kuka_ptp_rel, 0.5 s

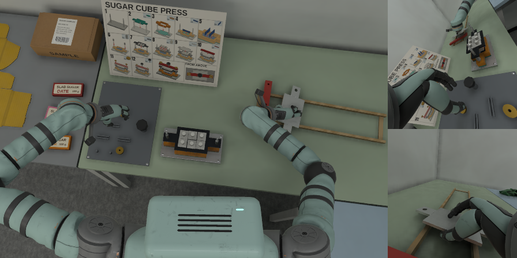R joints 47 32 -56 77 127 137 -72, 554 -304 26, 57 -31 -76, -27 -95 18, 38, tips 12 17 106, 18 58 104, 6 77 104. L joints 47 87 -54 114 111 -46 -12, 437 289 144, 0 0 -100, -58 82 0, 36, tips 13 -15 104, 20 -64 105, 5 -64 105. Torso joints 263. Base. Camera 83 21 1234, 29 1 -96, 4 -100 0

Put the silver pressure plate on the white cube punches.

R: PTP_REL {A1 0.18, A2 0.24, A3 -0.30, A4 0.53, A5 -0.30, A6 0.80, A7 -0.39}
R: GRIP(80.6)
R: SET_thumb({thumb_x -1.6, thumb_y -52.0, thumb_z -1.1})
R: SET_index({index_x 0.7, index_y 43.5, index_z -1.1})
R: SET_middle({middle_x 0.3, middle_y 32.1, middle_z -1.1})
L: PTP_REL {A1 -0.32, A2 0.36, A3 0.14, A4 0.16, A5 0.28, A6 0.32, A7 -0.49}
L: GRIP(36.9)
